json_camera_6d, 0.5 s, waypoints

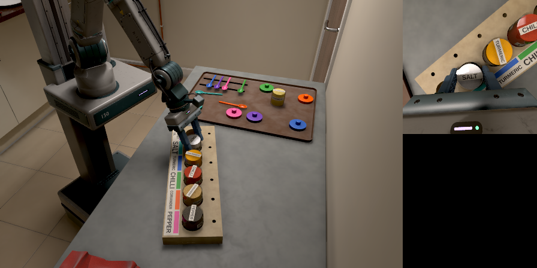R -23 26 955, 33 85 42, -55 53 -64, 51. Base. Camera 679, -1 -77 -63
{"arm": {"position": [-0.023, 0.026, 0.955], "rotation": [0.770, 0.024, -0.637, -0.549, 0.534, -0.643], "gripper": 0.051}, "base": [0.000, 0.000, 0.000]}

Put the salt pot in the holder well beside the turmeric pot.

{"arm": {"position": [-0.023, 0.023, 0.954], "rotation": [0.775, 0.019, -0.631, -0.541, 0.537, -0.647], "gripper": 0.066}, "base": [0.000, 0.000, 0.000]}
